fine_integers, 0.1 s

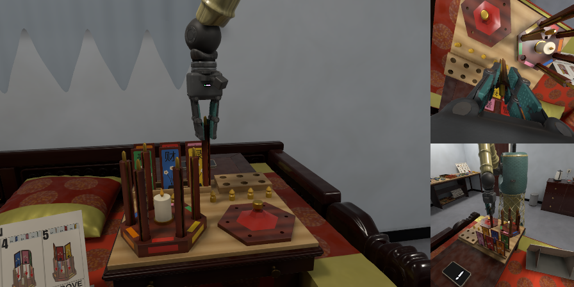R 763 -161 452, 0 0 -100, 27 96 0, 19. Base. Camera 166 191 599, 82 -52 -25, -54 -84 -1
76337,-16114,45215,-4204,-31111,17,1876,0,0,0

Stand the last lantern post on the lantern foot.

75988,-11125,44988,-5691,-30871,13,988,6,0,-1
